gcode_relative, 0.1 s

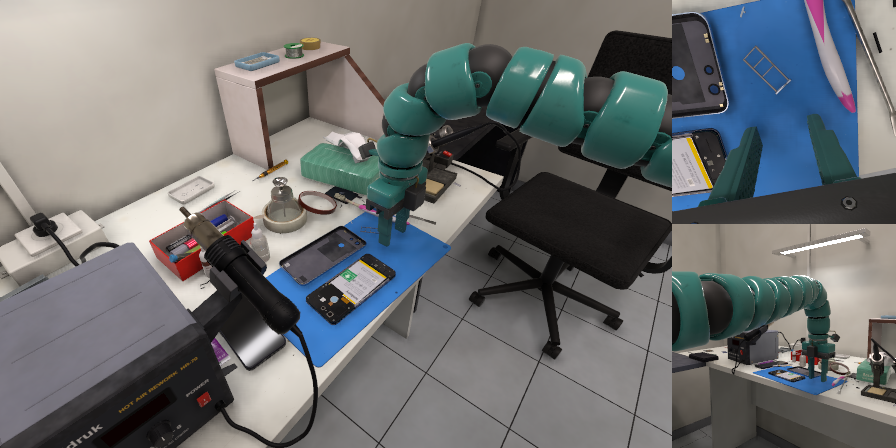R 579 313 26, 0 0 -100, 67 -74 0, 40. Camera 75 454 472, 77 -6 -64, -9 -100 -2

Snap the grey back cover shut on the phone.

G91 G1 X-0.1 Y0.0 Z-2.0
